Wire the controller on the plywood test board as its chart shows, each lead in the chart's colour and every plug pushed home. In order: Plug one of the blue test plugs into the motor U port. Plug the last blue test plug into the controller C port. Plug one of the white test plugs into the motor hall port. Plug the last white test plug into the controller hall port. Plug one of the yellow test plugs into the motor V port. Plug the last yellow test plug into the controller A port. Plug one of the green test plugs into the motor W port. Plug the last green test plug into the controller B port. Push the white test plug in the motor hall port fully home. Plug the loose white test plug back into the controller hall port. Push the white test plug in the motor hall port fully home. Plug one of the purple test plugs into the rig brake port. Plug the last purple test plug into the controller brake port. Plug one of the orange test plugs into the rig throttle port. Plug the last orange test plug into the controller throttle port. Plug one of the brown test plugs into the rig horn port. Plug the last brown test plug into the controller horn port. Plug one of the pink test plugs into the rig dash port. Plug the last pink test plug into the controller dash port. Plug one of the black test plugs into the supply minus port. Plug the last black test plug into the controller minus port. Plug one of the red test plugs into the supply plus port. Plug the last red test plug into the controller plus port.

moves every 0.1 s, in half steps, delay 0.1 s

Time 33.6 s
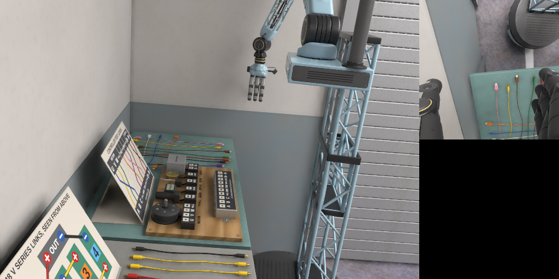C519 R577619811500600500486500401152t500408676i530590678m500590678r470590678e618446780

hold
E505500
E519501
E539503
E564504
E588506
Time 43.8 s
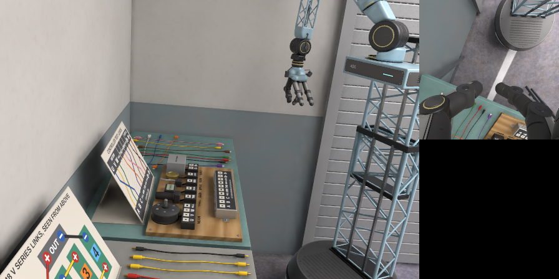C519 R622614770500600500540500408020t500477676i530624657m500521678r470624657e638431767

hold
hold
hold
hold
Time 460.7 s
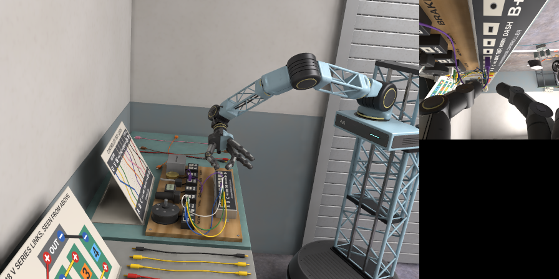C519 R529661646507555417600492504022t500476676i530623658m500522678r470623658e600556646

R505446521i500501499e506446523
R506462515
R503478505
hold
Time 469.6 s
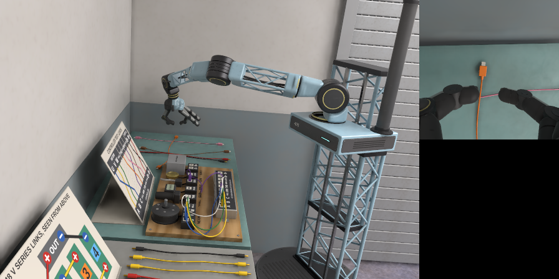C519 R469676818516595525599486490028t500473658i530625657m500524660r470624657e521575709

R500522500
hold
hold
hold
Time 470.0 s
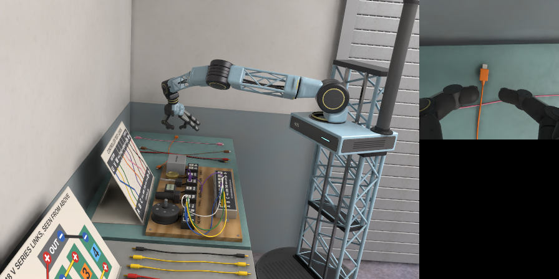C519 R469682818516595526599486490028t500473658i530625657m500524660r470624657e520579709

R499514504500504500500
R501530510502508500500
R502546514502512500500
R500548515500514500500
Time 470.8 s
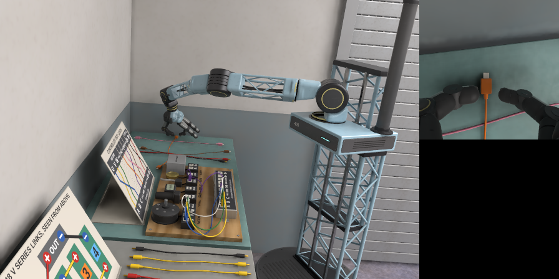C519 R469694822518595525597486481028t500473658i530625657m500524660r470624657e522590716

hold
hold
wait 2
R500502500
R500504500498502500500
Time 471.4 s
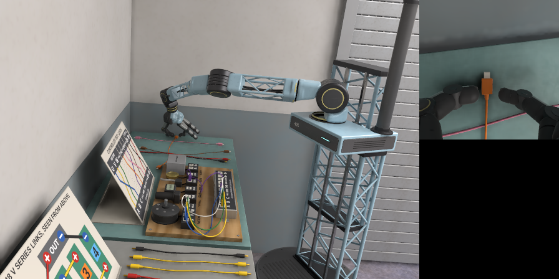C519 R469694821518595525597487481028t500473658i530625657m500524660r470624657e522590716

R500506500
R500508502
R500508500
R500506500
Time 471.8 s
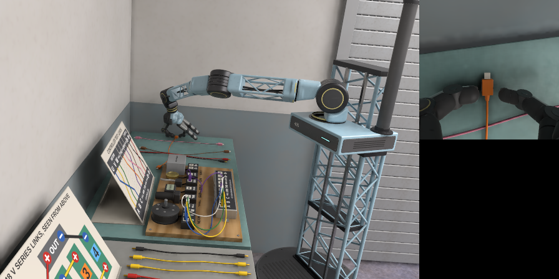C519 R469696822518595524597487480028t500473658i530625657m500524660r470624657e522591717

R500504498
R500500500
Rt500500501
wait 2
Rt500499501
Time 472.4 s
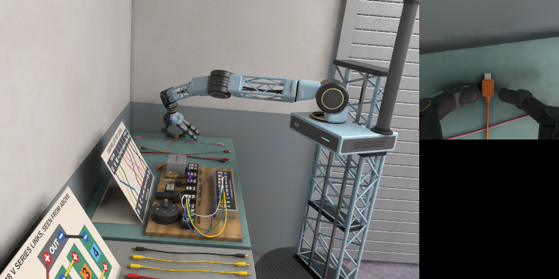C519 R469696822518595524597487480027t500474658i530625657m500524660r470624657e522592717

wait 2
Rt500503500m500496500
R501502498t500507500m500492500
R501502498500500498500t500510500m500489500
Rt500501500i500499501m500498499
Rt500501499i500496504m500497498r500496504
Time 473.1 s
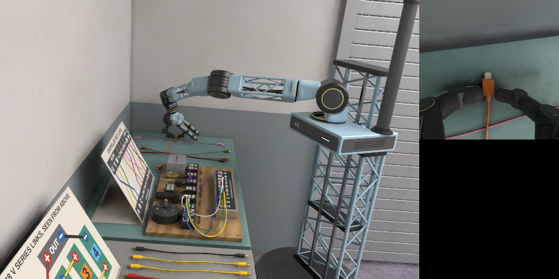C519 R469696821518595524597486480014t500480658i530625657m500517661r470624657e522592717

Rt500502498i500493506m500494495r500493506
Ri500493506r500493506
Rt500504498i500492506m500494497r500492506
Rt500504499i500492506m500494498r500492506
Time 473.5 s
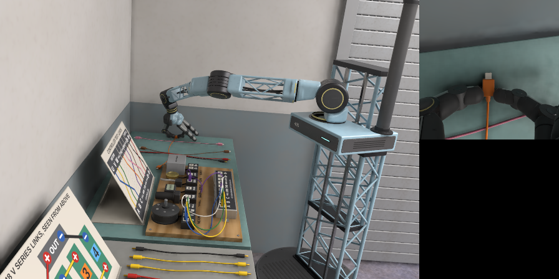C519 R469697821518595524597486480013t500480657i530618663m500516659r470618663e522592717

Ri500492506r500492506
Ri500492505r500492505
Ri500492505m500493498r500492505
Rt500504498m500493497r500492505
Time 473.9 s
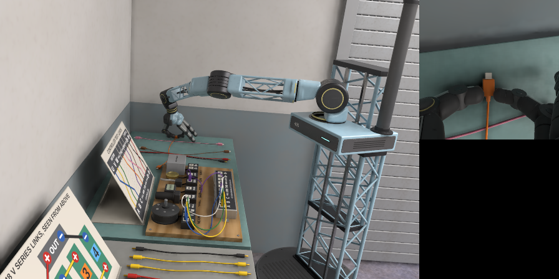C519 R469697821518595524597486480013t500480657i530608670m500516659r470609669e522592717

Ri500493504r500492505
R498496500
R498490500
R500482500t500505498i500497501m500492496
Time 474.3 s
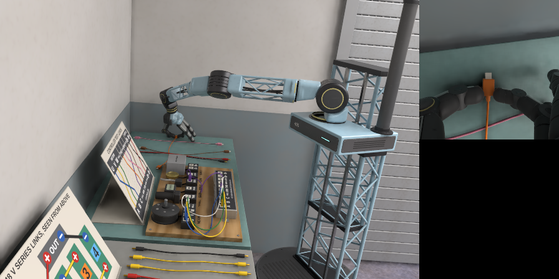C519 R469696821519595524597486480012t500480657i530601674m500516660r470605672e522592718

R500472500
R500476500i500497501r500497501
R502488500i500496502
hold
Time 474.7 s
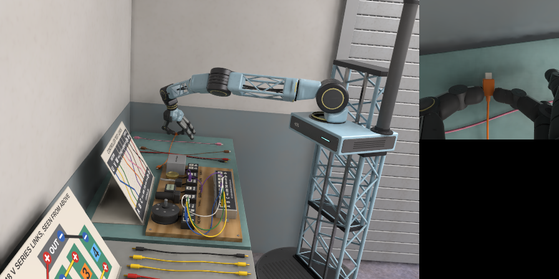C519 R469692821518595524597486480012t500480657i530598675m500516660r470601674e522589716

Rr500496501
hold
R500486500t500507497i500501499m500488494r500498501
R501464498499504502500t500508496i500501499m500486493
R503434489494510508500t500509496
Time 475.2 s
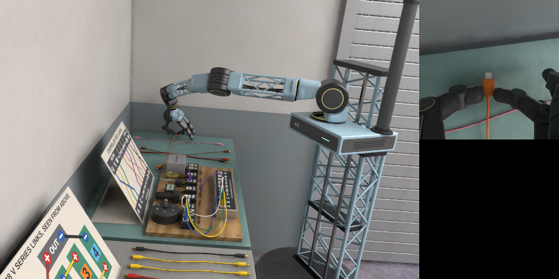C519 R469691821518595524597486480012t500481657i530595676m500516660r470595676e522588716

R508410482485518512500i500499500m500486493r500499501
R510388477479524516500
R512374474476530519500
R513366470474532519500
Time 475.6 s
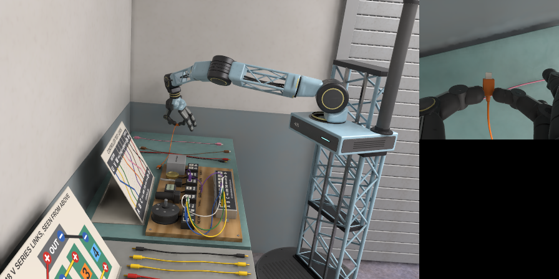C519 R470673818512598514595493469011t500481658i530595676m500515659r470596676e522572715

R515364469474532519500
R512366468474532521500
R511366464474532521500
R507370455478534518500
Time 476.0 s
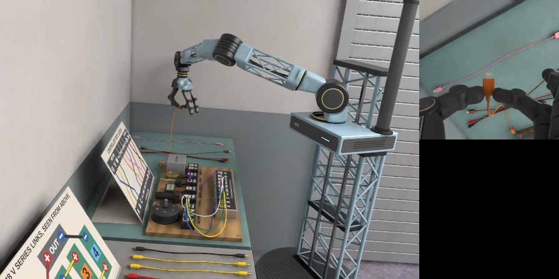C519 R472644811497600495586500448011t500481658i530594676m500515659r470595677e528548714

R502376444482538517500
R495380433486542516500
R493382425489544515500
R490386422489544515500
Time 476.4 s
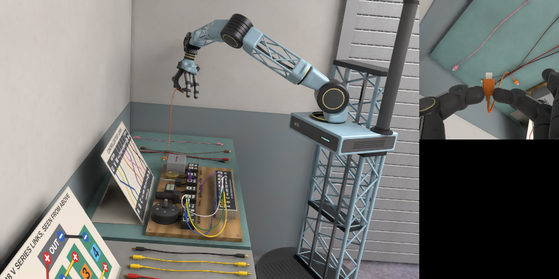C519 R472618799480597486567503426011t500481658i530594676m500515660r470595677e535527706

R490388422489544515500
R491386424491546515500
R491386424491546515500
R492394421491542515500
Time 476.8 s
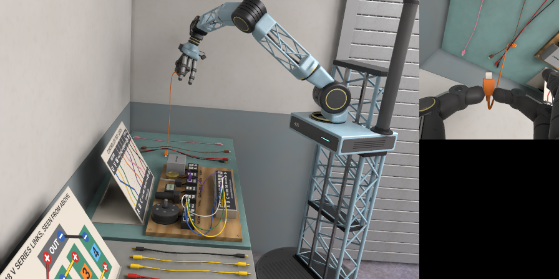C519 R470593783464593490538505408011t500481658i530594676m500515660r470595677e545508687

R494406427493540512500
R499438430494536508500
R512510433495526497500
R524578442497516488500
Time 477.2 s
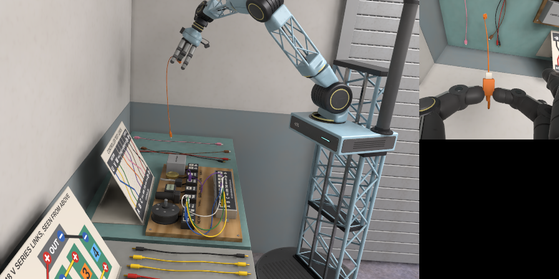C519 R468573767453588498508502400011t500481658i530594676m500515660r470595677e557497668

R528616456499506482500
R530624465501500479500
R531628469501500479500
R529628470499500480500
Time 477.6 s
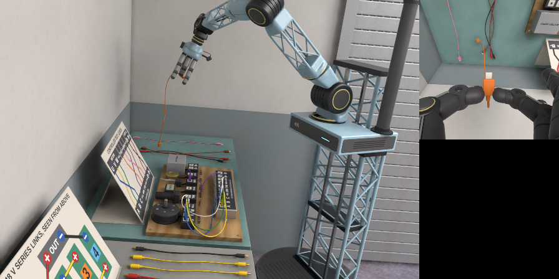C519 R474595756463593500500500400011t500481658i530594676m500515660r470595677e554502658

R531628469499500480500
R531628469501500479500
R531628467501500479500
R531628467501500479500
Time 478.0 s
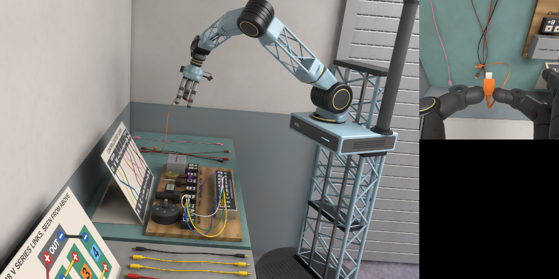C519 R481623750477597500500500400011t500481658i530594676m500515660r470595677e546514653

R532626471501500481500
R532620471499500482500
R526606475500500484500
R521586478501500487500
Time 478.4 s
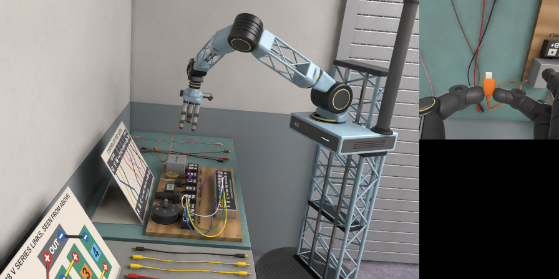C519 R487647744490599500500500400011t500481658i530594676m500515660r470595677e538528649

R516564483500500492500
R512542489500500494500
R505520497
hold
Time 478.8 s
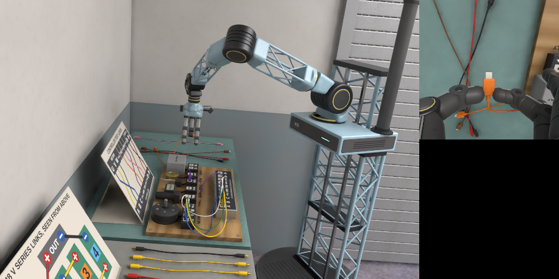C519 R492664739499600500500500400011t500481658i530594676m500515660r470595677e534538647

hold
R500498500
hold
hold
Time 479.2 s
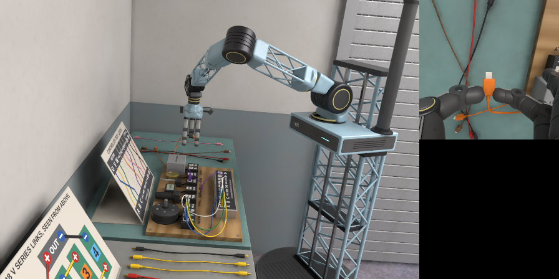C519 R492665739500600501500501400011t500481658i530594676m500515660r470595677e533538647

R500498498
hold
hold
hold
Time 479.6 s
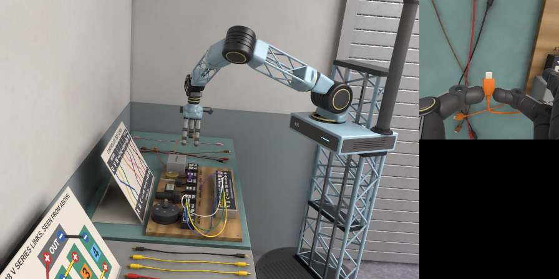C519 R492665739500600501501501400011t500481658i530594676m500515660r470595677e534538646

B499500500
B491500500
B479500500
R503498503 B467500500
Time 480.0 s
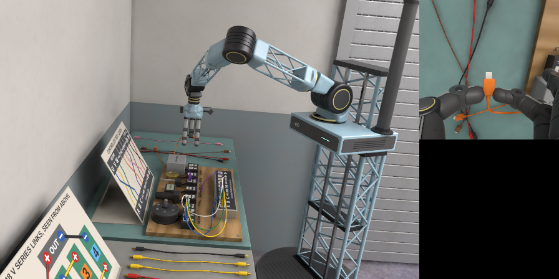C519 R493665739500600501500501400011t500481658i530594676m500515660r470595677e535538647

B456500500
B447500500
B440500500
B437500500
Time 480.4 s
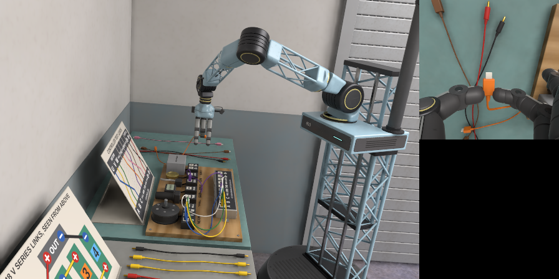C519 R510666747500600501500501400011t500481658i530594676m500515660r470595677e551538654

B436500500
B438500499
B442500499
B449500500
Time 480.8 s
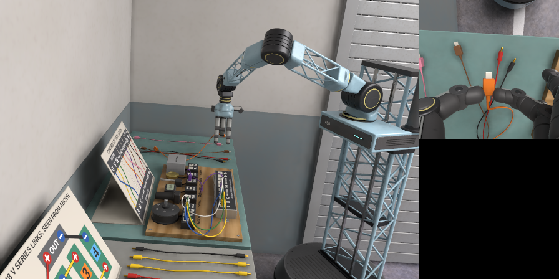C519 R535665757500600501500501400011t500481658i530594676m500515660r470595677e576538665

Rt500510495m500487494 B459500500
B472500500
B485500500
hold
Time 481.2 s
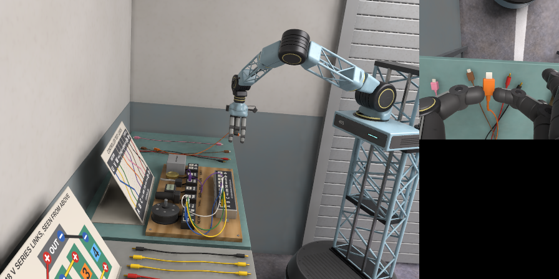C519 R552665765499600500500500400011t500481658i530594676m500516660r470595677e592538672

hold
hold
hold
hold
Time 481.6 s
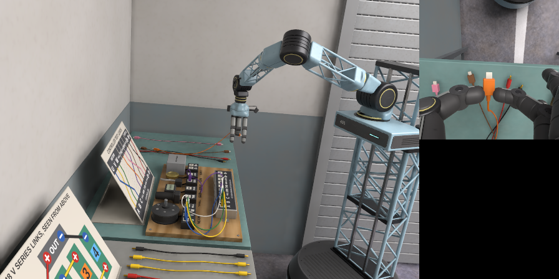C519 R552665765500600501500501400011t500481658i530594676m500516660r470595677e594538672

R510512499500500506500
R520526499500500516500
R535540499498500525500
R543550499498500532500e507456550
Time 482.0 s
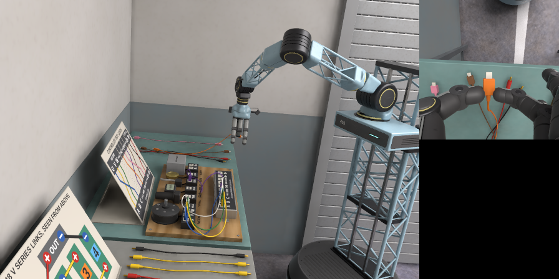C519 R554668765494600500500500400011t500481658i530594676m500516660r470595677e594536673

R543552499500500533500e504462557
R543548499502500531500e495486545
R541548498499500529500e483518531
R535554499499500529500
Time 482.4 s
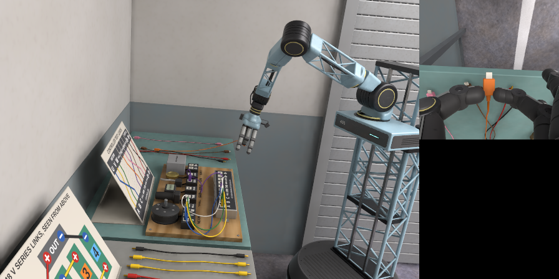C519 R562679764472596500500500400011t500481658i530594676m500516660r470595677e594530683

R529560501499500529500
R523564500500500531500
R516576500498498533500e457590557
R513584503499498535500e460586599
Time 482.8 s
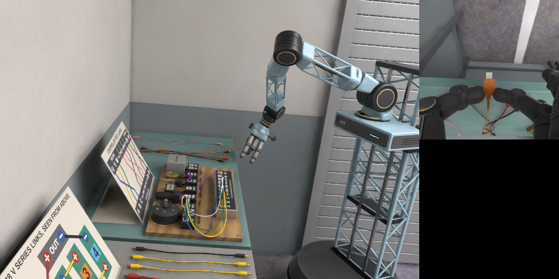C519 R568691764453588500500500400011t500481658i530594676m500516660r470595677e587544688

R507584504497498536500e464592609
R499576502494496533500e471602594
R492564500494492526500e482594581
R492548500495492520500e491568568
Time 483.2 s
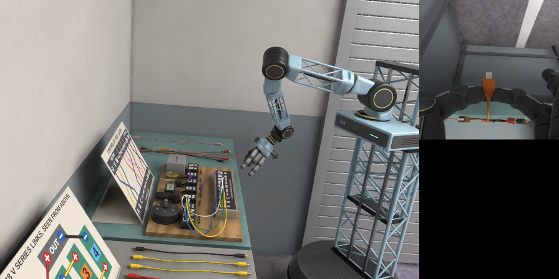C519 R569708764433574497502498400011t500481658i530594676m500516660r470595677e580563707

R494530502495496514500e496542549
R496510499496498507500e498518525
R499502498e500508506
hold
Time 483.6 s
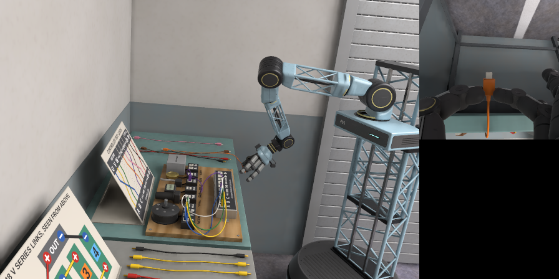C519 R567715764426567493505496400011t500481658i530594676m500516660r470595677e579573717

hold
Rt500508495m500488494
Rt500503498m500495498
R500498500t500499500m500499500
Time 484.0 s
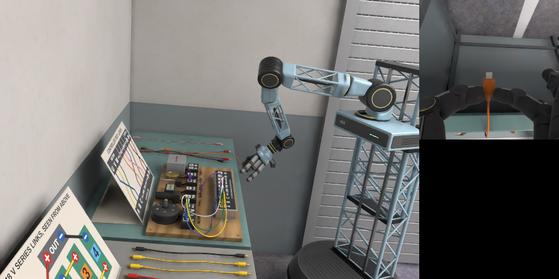C519 R567715764426567493505495400011t500481658i530594676m500516660r470595677e579573717

Rm500501500
Rt500499500
Rt500499500i500504498m500502500r500504498
Rt500495500i500517491m500505500r500516491
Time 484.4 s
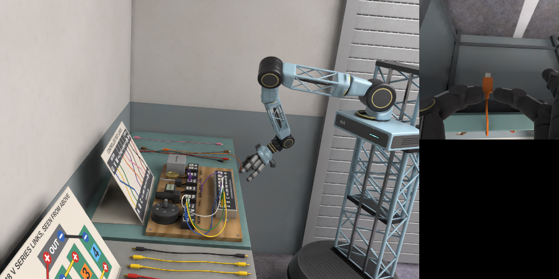C519 R567715764426567493505495400013t500480658i530594676m500517660r470595677e579573717

Rt500492500i500520489m500508500r500517490
Ri500517490m500507500r500516490
Ri500513491r500515489
Ri500511492r500513490
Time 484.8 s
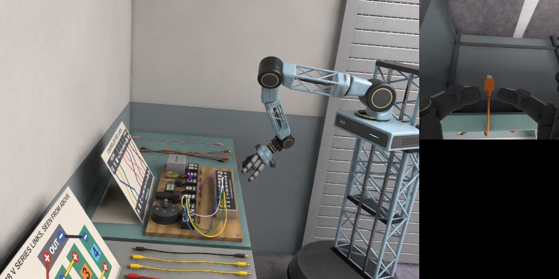C519 R567715764426567493506495400025t500474658i530613666m500523660r470611667e579573717

Ri500509493
hold
Rr500502498
hold
